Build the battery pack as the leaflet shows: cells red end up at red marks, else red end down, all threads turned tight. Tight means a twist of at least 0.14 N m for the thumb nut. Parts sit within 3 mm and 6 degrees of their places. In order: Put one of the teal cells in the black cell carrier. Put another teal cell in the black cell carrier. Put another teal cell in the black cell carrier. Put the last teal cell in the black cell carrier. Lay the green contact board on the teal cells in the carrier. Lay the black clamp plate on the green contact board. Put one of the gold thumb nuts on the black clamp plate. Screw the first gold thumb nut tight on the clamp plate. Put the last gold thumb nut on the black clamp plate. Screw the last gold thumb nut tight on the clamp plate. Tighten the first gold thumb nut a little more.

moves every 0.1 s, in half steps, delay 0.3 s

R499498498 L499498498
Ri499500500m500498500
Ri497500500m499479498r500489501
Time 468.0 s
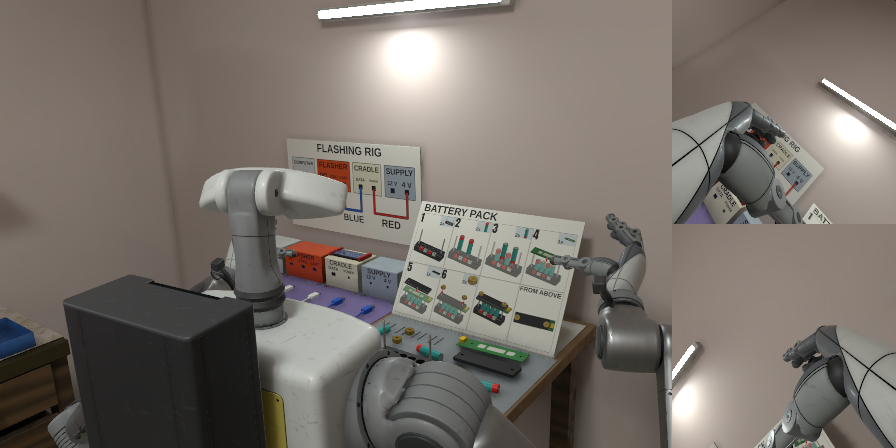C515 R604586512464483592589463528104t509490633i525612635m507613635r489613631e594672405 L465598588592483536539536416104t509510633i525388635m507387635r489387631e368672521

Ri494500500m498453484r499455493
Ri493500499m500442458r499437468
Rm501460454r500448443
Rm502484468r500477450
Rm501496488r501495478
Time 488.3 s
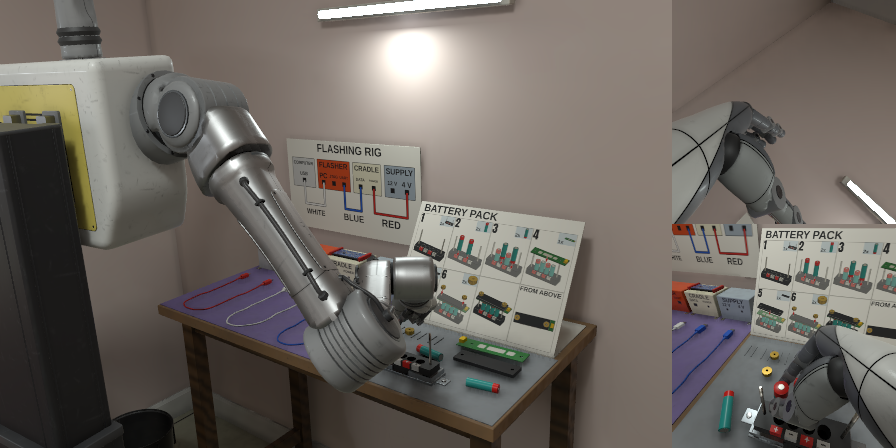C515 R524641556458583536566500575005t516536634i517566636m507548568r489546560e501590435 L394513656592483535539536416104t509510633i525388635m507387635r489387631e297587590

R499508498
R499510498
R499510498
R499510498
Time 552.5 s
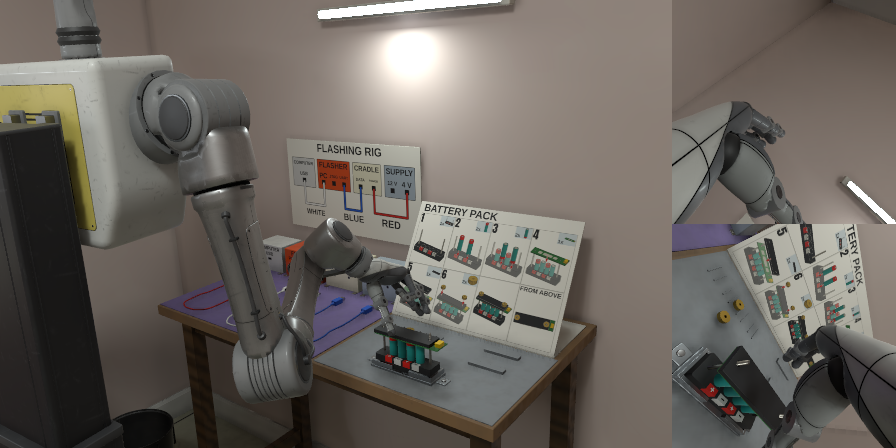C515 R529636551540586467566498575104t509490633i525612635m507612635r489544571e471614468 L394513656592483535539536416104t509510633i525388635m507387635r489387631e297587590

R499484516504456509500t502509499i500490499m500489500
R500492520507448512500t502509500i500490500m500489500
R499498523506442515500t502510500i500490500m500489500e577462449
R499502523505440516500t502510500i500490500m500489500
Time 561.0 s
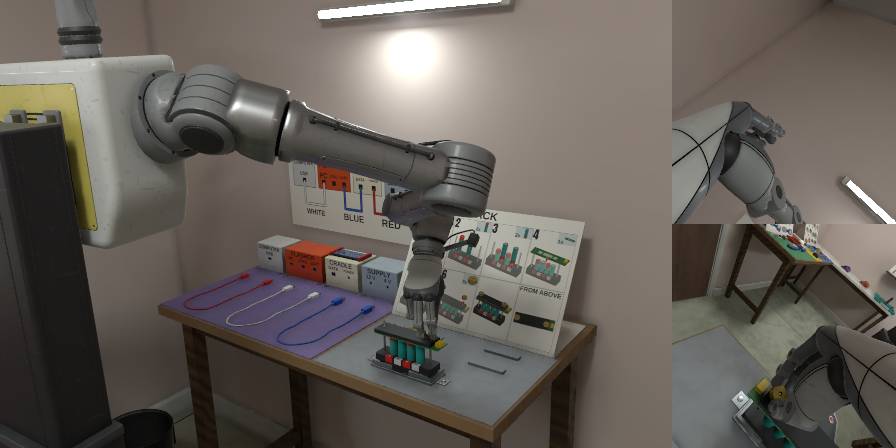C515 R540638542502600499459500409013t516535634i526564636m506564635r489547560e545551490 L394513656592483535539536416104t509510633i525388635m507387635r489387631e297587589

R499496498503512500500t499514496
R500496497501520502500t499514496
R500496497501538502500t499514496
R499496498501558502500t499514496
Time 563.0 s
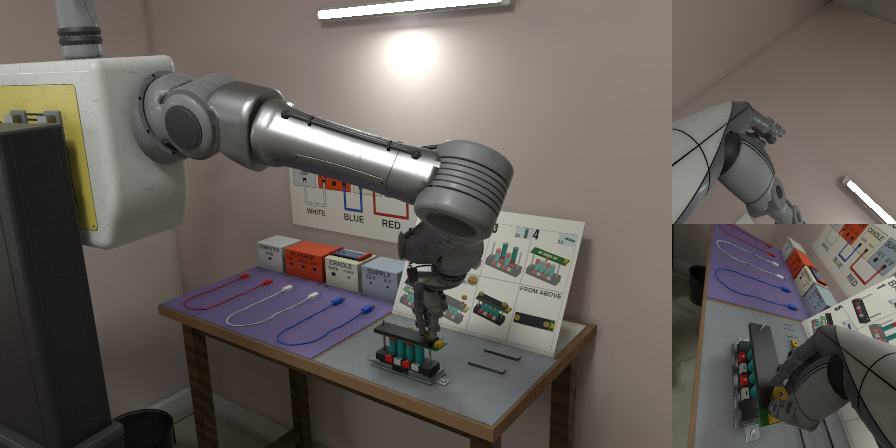C515 R540638542500600499484501599013t516534634i526563636m506564635r489547560e537545443 L394513656592483535539536415104t509510633i525388635m507387635r489387631e297587590

R498498501502616496500t498515495
R497498500502618496500t498515495
R497498500500618497500t498515495
R498498501498614497500t498515495e415604617
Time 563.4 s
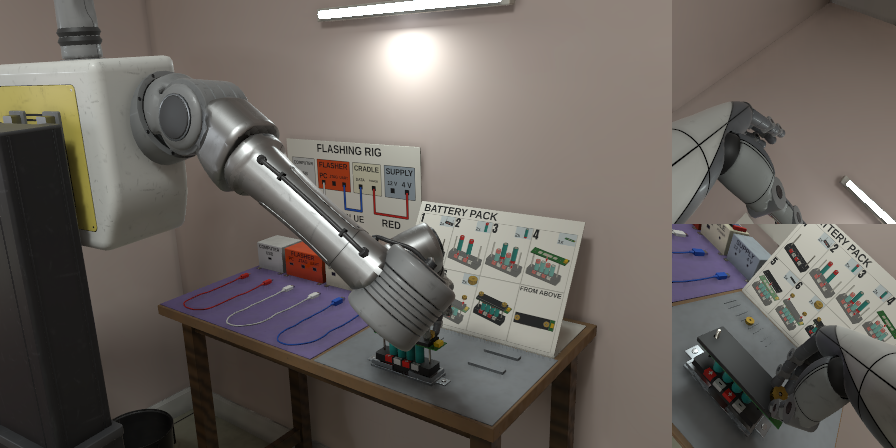C515 R540638542499600500553501585013t516534634i526563636m506564635r489547560e516575433 L394513656592483535539537416104t509510633i525388635m507387635r489387631e297587590

R497496502498600497500t498514496
R497496502498584497500t498514496
R497496500499564498500t498514495e470532584
R497496500497542500500t498515495
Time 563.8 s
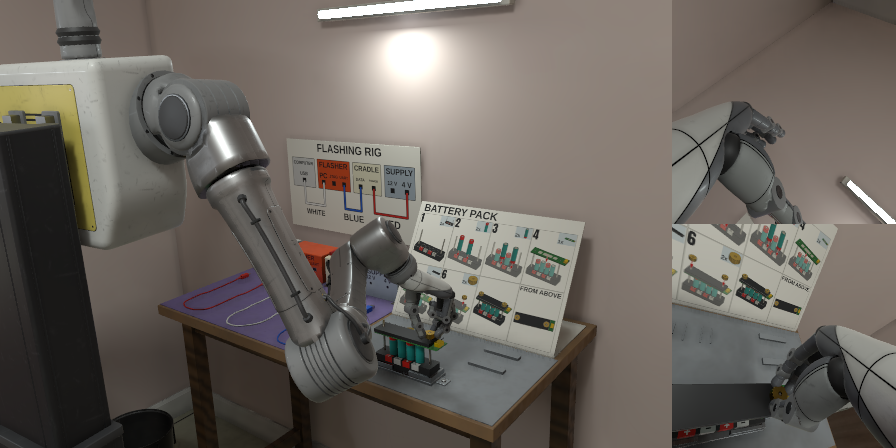C515 R540638542499600501598500519013t516535634i526564636m506564635r489547560e493602450 L394513656592483535539536416104t509510633i525388635m507387635r489387631e297587590

R497498500497522500500t498514495
Rt498514496
Rt498514496
Rt498514496
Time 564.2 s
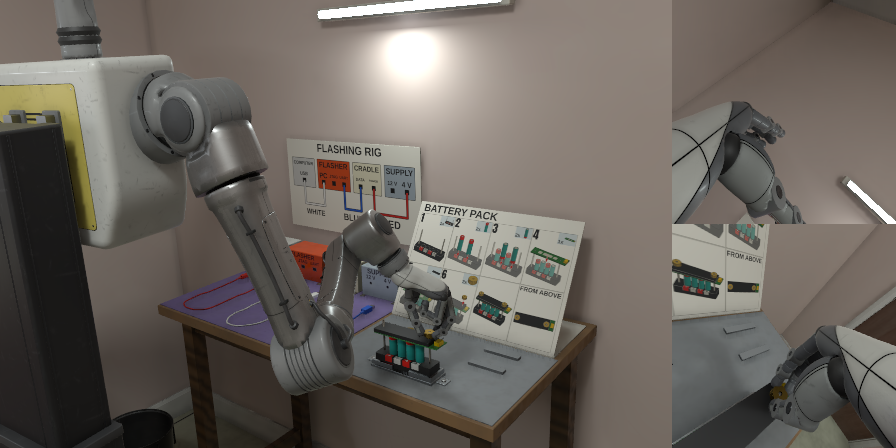C515 R540638542500600501598500478013t516535634i526564636m506564635r489547560e486610466 L394513656592483535539536416104t509510633i525388635m507387635r489387631e297587590

Rt498511497i499494498m500496499
Rt499504499i500498499m500499499
R499498498500498500500t500499500i500501500m500500499
R499498498500496500500m500500499
R499498498500492500500t500499500m500501500
R499496498500486500500t500499500i500501500
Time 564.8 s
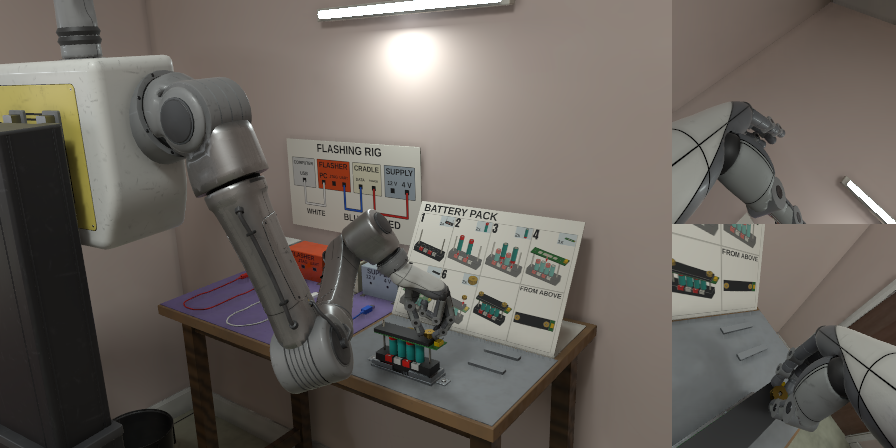C515 R540638542500600500597500477015t516535634i527565636m506565635r489547560e486610468 L394513656592483535539536416104t509510633i525388635m507387635r489387631e297587590

R499494498500478500500t500497500i500503500m500503500
R500492497500460500500t499495500i499507500m500506500r500499503
R499494496501440502500t499496500r500497506e537466426
R501496494501414502500t500499500i500503500m500503500r501497507
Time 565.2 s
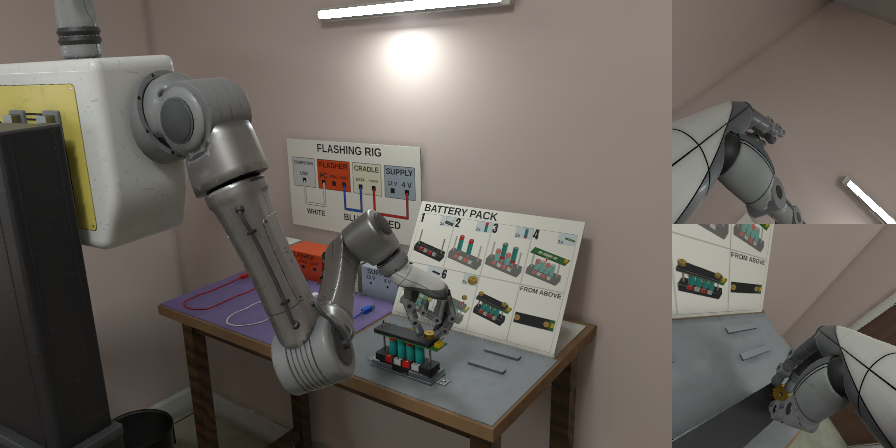C515 R540638543500600500599500485018t516533634i526566636m506568636r489547560e486610466 L394513656592483535539536416104t509510633i525388635m507387635r489387631e297587590

R501498494501396502500r501498507
R501498494501388502500e587392392
R500498497503386500500r500500503
R499498498502384503500
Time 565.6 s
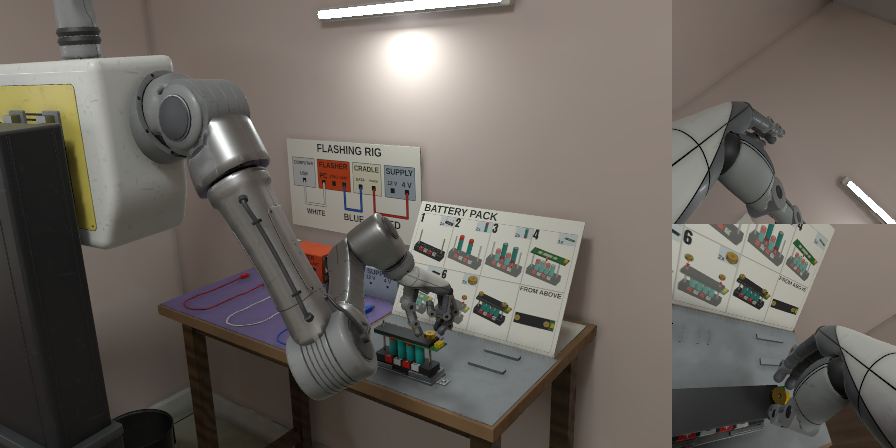C515 R540637542500600499594500534028t515529634i526572636m506573635r489544567e494603452 L394513656592483535539536415104t509510633i525388635m507387635r489387631e297587590

R499498498502386503500t500499500
R502496499502396503500
R502496496502408503500
R505496494501416504500
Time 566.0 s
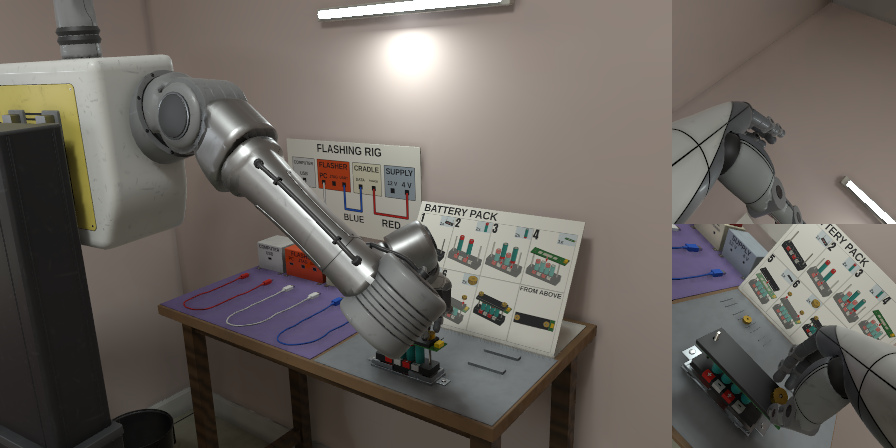C515 R539637542501600498537501593027t515530634i526572636m506573635r490543571e514578434 L394513656592483535539536416104t509510633i525388635m507387635r489387631e297587590

R508494494500420503500e568398572
R508492497500422503500e540456565
R499494498500414503500
R496494501500398503500
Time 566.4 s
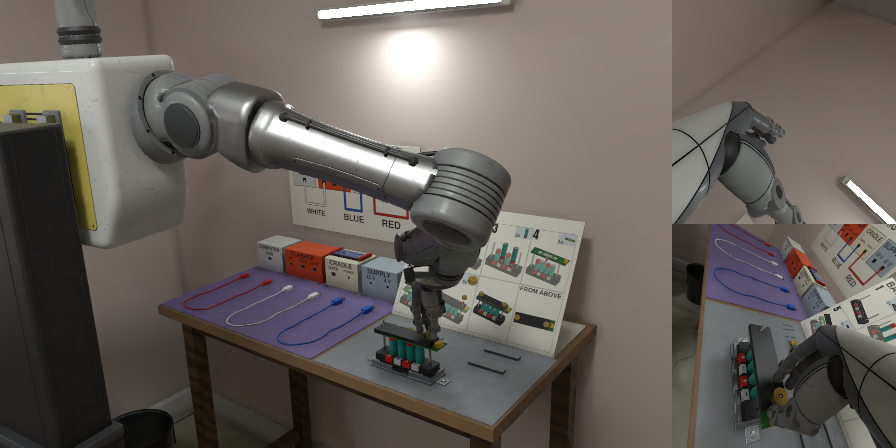C515 R540638542501600499471501596028t515529634i526572636m506573635r490544571e536547441 L394513656592483535539536416104t509510633i525388635m507387635r489387631e297587590

R497494502498388504500
R498494504498386504500
R498496504497384502500
R497496502496384501500e509520600
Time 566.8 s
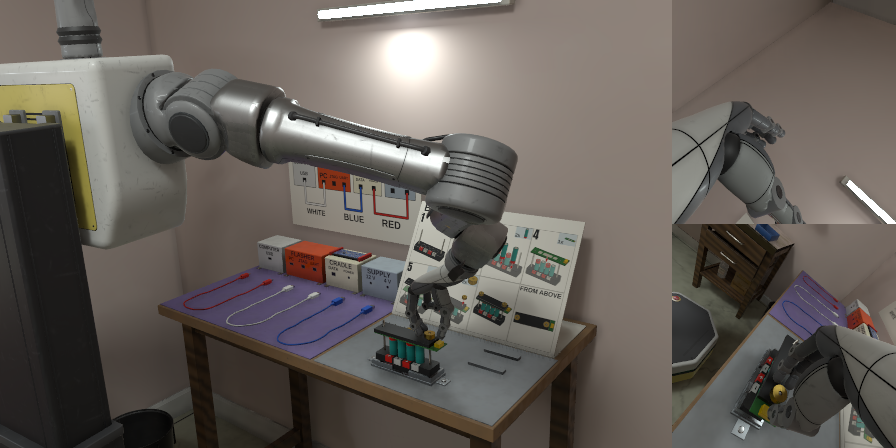C515 R540637542502600501418501557028t515529634i526572636m506573635r490544571e542544454 L394513656592483535539536416104t509510633i525388635m507387635r489387631e297587590

R497496500496384498500
R497496500496384498500
R498498501496394498500
R498498501496406498500
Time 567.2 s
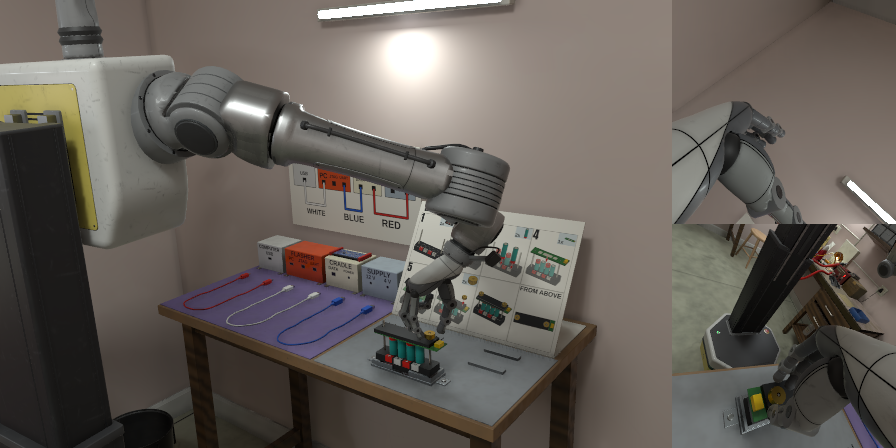C515 R540637542500600502403500478028t515529634i526572636m506573635r490544571e544550472 L394513656592483535539536416104t509510633i525388635m507387635r489387631e297587590

R499498498496426498500
R499500498497448500500
R500502500499468498500
R500504500499484498500
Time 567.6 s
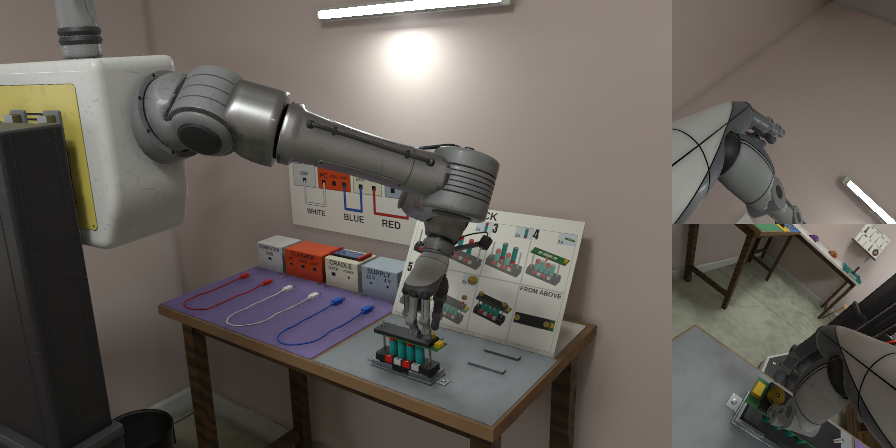C515 R540637542500600501442501418028t515529634i526572636m506573635r490544571e544552485 L394513656592483535539536416104t509510633i525388635m507387635r489387631e297587590

R499504498
hold
hold
hold
